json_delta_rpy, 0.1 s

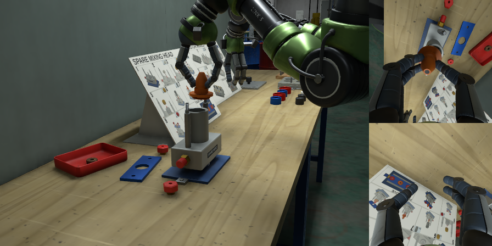R 616 -184 173, 0 0 -100, -86 52 0, 51, tips 0 -35 146, 12 33 147, -12 33 147. L 475 171 225, -1 -1 -100, 84 54 -2, 19, tips 0 16 145, 12 -20 147, -12 -20 146. Base. Camera -89 862 365, 64 -72 -26, -75 -66 -3

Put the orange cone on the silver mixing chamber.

{"right": {"grip": 0.41}, "left": {"position": {"x": -0.1, "y": 0.4, "z": -4.4}, "grip": 0.03}}
